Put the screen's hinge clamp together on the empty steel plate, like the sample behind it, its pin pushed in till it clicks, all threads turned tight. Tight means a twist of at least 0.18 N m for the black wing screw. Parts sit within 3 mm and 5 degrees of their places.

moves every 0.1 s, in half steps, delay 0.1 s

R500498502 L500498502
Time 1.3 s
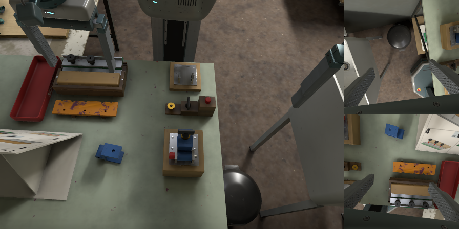C561 R450605339500600500400500507128e374551374 L580592308500600500400500507128e635540372

B496502500
B485508500
B471516500
B460522500
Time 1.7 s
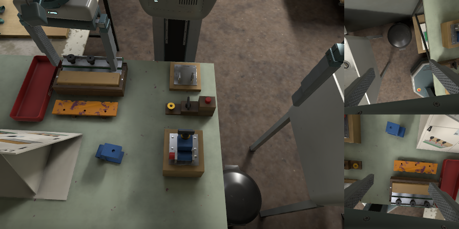C561 R452606342500600501400500507128e376551376 L581592311500600501400500507128e636540374

B454525500
B455524500
B461521500
B472515501
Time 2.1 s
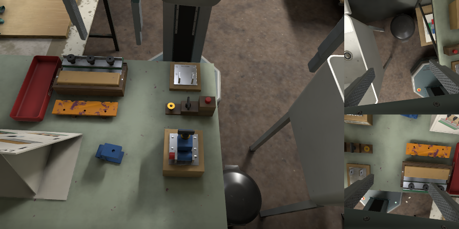C561 R466604363500600500400500507128e387551395 L595591332500600500400500507128e648540392

B487507500
hold
hold
hold
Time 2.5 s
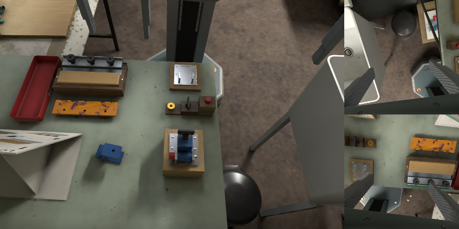C561 R468605366500600500400500507128e392552401 L597592335500600500400500507128e652540399

hold
hold
hold
hold
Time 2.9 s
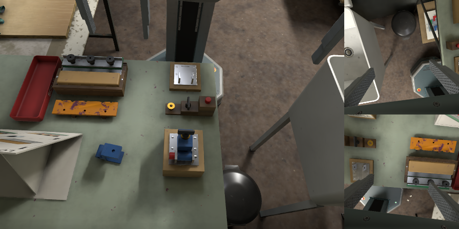C561 R468605367500600500400500507128e392551401 L598592336500600500400500507128e652540399

hold
hold
hold
R498504492500510500460
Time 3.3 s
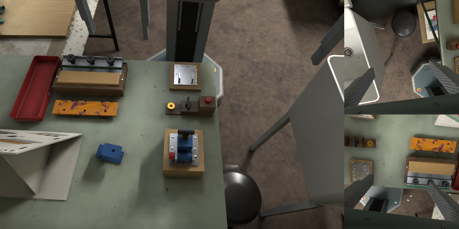C561 R468605367500600500400500507128e392551401 L597592336500600500400500507128e652540399

R496514476500522500460
R493530450500542500460
R491544424500562500482
R488558400500582500500
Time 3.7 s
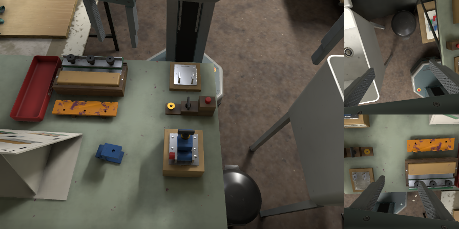C561 R467609361500600501403500525070e393552400 L597592336500600500400500507128e652540399

R486566382498596500500
R484572374498604500500e539522457
R484574370496606500500e547526451
R482574370496608502500e553532447
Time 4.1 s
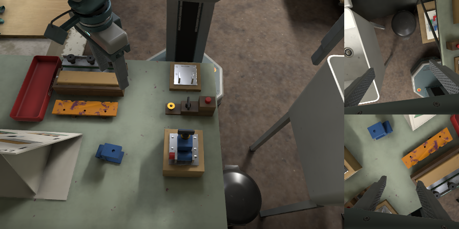C561 R465621339500600502434499575070e398557393 L597592336500600500400500507128e652540399

R482574370496606502500e559538445
R484574376496598502500e563540445
R486574386496588500500e563546447
R490566408496566500500e557542455
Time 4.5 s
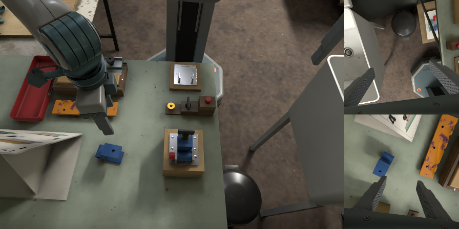C561 R462635316500600501491499600070e408563384 L597592336500600500400500507128e652540399

R491558430496546500500
R495540456496524500500
R496526476
R498512490
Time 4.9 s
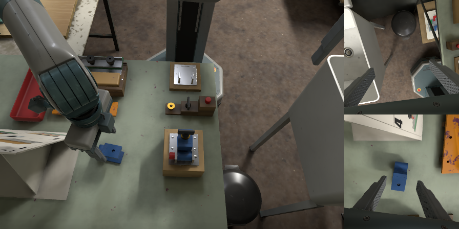C561 R461645304500600501518499598070e416569377 L597592336500600500400500507128e652540399

hold
hold
hold
hold
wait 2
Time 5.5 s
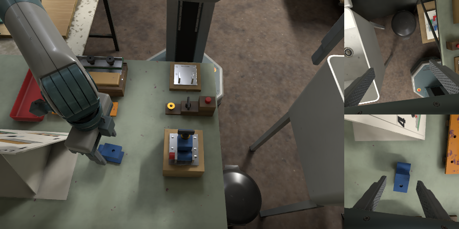C561 R461646303500600500519500598070e417571377 L597592336500600500400500507128e653540399

R498496504
hold
R498496504500502500500
hold
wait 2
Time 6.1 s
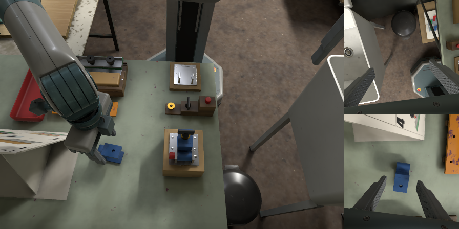C561 R461646303500600500519500598070e417570377 L597592336500600500400500507128e652540399

R500510502500500500484
R500522504
R500542504
R500552502
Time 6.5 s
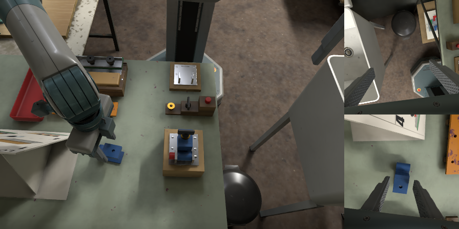C561 R461648304500600500519500598054e417571377 L597592336500600500400500507128e652540399

R498550502
R498538502
R500520502
R500508504
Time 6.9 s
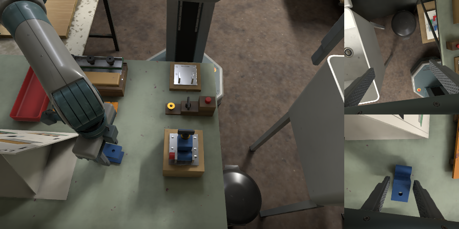C561 R461657303500600500519500598054e416576376 L597592336500600500400500507128e652540399

hold
R498500502500500500460
R498498502500500500460
R500498502500500500460
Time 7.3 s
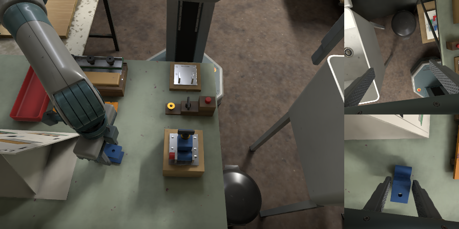C561 R461658304500600500519500598036e416577376 L597592336500600500400500507128e652540399

R500498502500500500490
R500498502500500500490
R500498502500500500490
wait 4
R500486504
R502470506e506482500
R502440508e506466502
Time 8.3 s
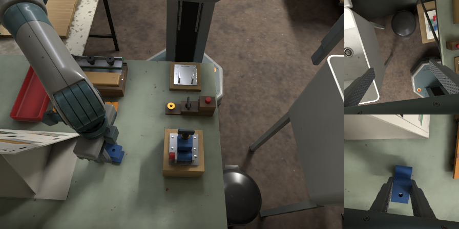C561 R461657304500600500519500598036e416577376 L597592336500600500400500507128e652540399

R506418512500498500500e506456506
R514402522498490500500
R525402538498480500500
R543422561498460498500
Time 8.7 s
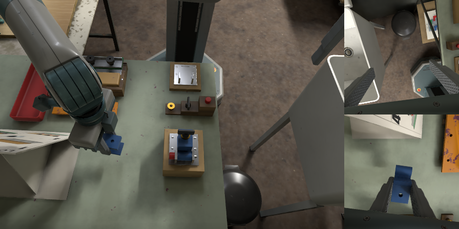C561 R463643306500600499516501599036e416569377 L597592336500600500400500507128e652540399

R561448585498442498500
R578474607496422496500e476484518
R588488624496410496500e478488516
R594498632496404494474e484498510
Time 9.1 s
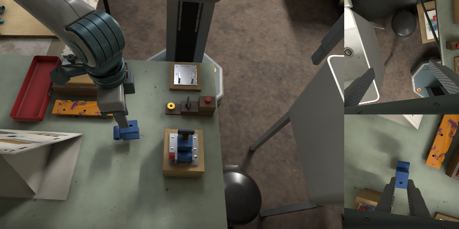C561 R474634321502600497478504597026e411563382 L597592336500600500400500507128e652540399

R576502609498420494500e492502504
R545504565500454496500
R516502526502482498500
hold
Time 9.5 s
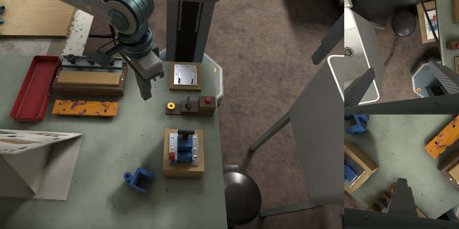C561 R486634338505600496440506580000e409561383 L598592336500600500400500507128e652540399

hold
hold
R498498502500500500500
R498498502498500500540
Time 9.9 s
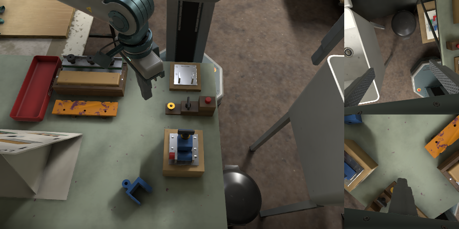C561 R486634338506600497439506579000e409562383 L597592336500600500400500507128e652540399

R498498494498498500540
R500498484498498502540
R501498460500494504528
R499498434498490506500
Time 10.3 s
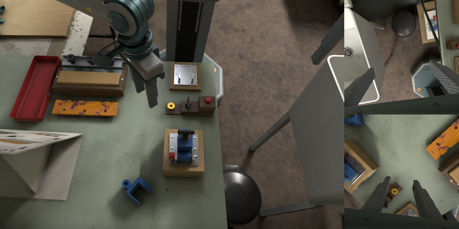C561 R486634336505600496438506579066e409562383 L597592336500600500400500507128e652540399

R500498408496488506500
R500498390494484508500
R498498380494484510500e581514459
R498498376494482510500e593512458
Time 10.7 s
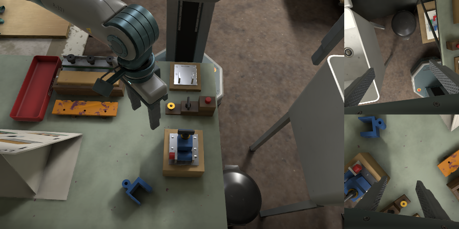C561 R486634319501600495432504573068e418564378 L597592336500600500400500507128e652540399

R500498374494482510500e603514460
R500498374492482510500
R498504382492484510500
R498512396492486510500
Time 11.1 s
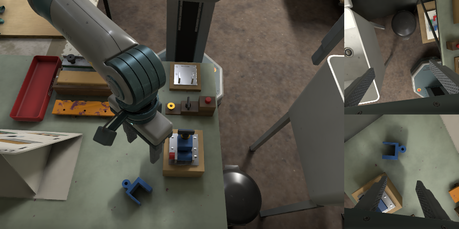C561 R487634296497600493424502565068e435566371 L598592336500600500400500507128e653540399

R497526422494488508500
R497542450
R496550472
R496554488496498502500
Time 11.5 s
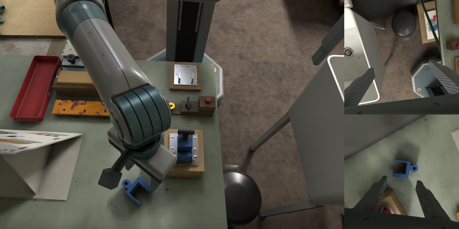C561 R487640283493599491420500560068e452573366 L598592336500600500400500507128e652540399

R498544498
R500532502
R500516504
hold
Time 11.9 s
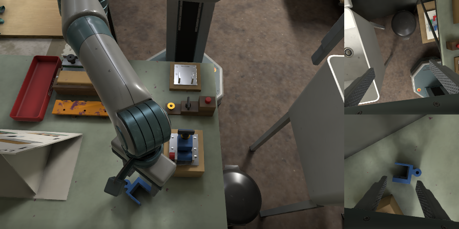C561 R487648282493599490420500559068e453578365 L597592336500600500400500507128e652540399

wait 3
R498498502
R496498504
hold
hold
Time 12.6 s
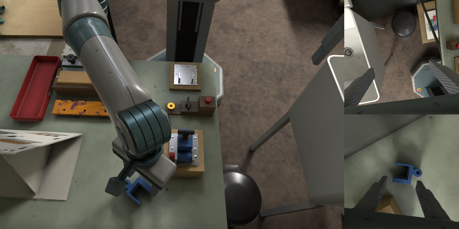C561 R487648282493599490420500559068e453579365 L598592336500600500400500507128e653540399

hold
R498508504
R498522504e508514498
R500540504e508524498
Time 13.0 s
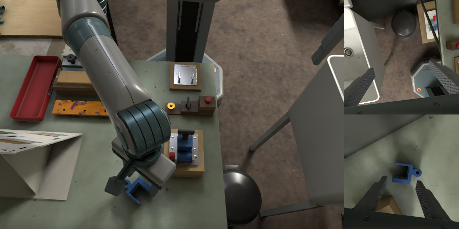C561 R486649282493599489420500559068e452579365 L598592336500600500400500507128e653540399

R498550502e510528498
R500548502
R498538504
R500520504
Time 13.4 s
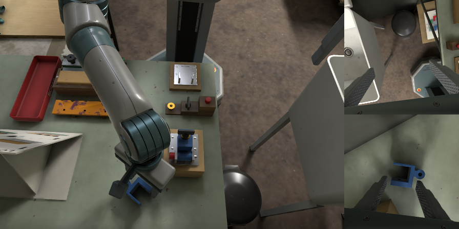C561 R486657282493599490420500559068e452583365 L598592336500600500400500507128e652540399

R498508504
hold
R498498504500502498460
R498498504500502498460
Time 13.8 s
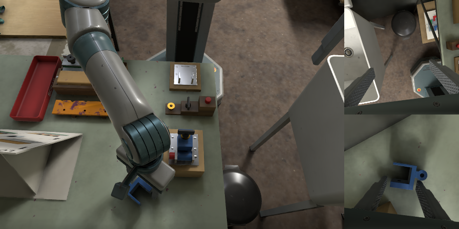C561 R487660282493599490420500559068e452584365 L597592336500600500400500507128e652540399

R498498504500500500460
R498498504498500500490
R498498502498500500490
R498498502500500500490
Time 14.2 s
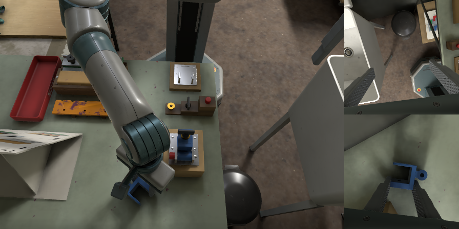C561 R487660282493599489420501560048e452584365 L598592336500600500400500507128e652540399

hold
hold
hold
hold
hold
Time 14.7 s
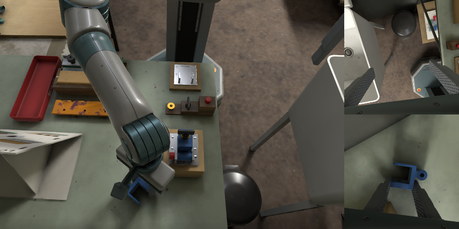C561 R487660282493599490420501560048e452584365 L598592336500600500400500507128e652540399

R496490508
R492480516500498500500
R481472534500488500500
R473474556500478500500
R463482577500464500500
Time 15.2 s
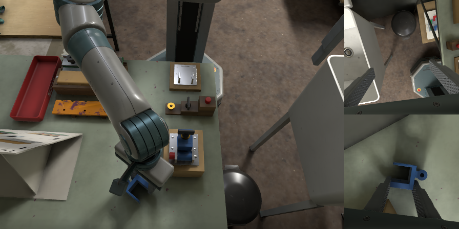C561 R485658284493599489418500558048e448582366 L598592336500600500400500507128e652540399

R456492589500456498500e379480534
R454500593502452498500e387482538
R458504587502456498500e403494536
R471510565502466500500e436502527
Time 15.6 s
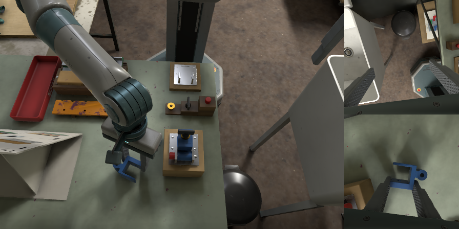C561 R478656298496599487407501536048e426577372 L597592336500600500400500507128e652540399

R481516542502478500500
R492518520
R496514508502496500516
R498506504
